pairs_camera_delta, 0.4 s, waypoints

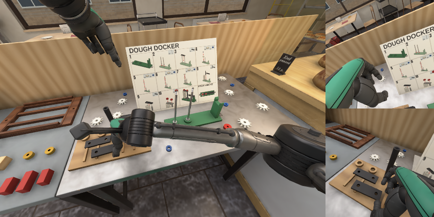R -168 121 399, -38 77 51, -37 -64 68, 24, tips 16 20 106, 16 74 108, 6 44 74, -10 40 66, -21 39 60. L -138 -149 354, 28 63 73, 37 63 -68, 17, tips 15 -25 124, 15 -70 126, 6 -43 74, -10 -40 66, -21 -39 59. Base. Head 8 28. Camera 412, -4 -72 -69

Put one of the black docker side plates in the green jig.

R: position x=-9 y=+27 z=+37 rotation rx=+0.0 ry=+0.4 rz=+0.4 grip=+1 thumb thumb_x=+0 thumb_y=+0 thumb_z=+0 index index_x=+0 index_y=+0 index_z=+0 middle middle_x=+0 middle_y=+0 middle_z=+0 ring ring_x=+0 ring_y=+0 ring_z=+0 little little_x=+0 little_y=+0 little_z=+0 | L: position x=+0 y=+0 z=+0 grip=-1 thumb thumb_x=+0 thumb_y=+1 thumb_z=+0 index index_x=+0 index_y=+0 index_z=+0 middle middle_x=+0 middle_y=+0 middle_z=+0 ring ring_x=+0 ring_y=+0 ring_z=-1 little little_x=+0 little_y=+0 little_z=+0 | base forward=+0 left=+0 turn_left=+0.0
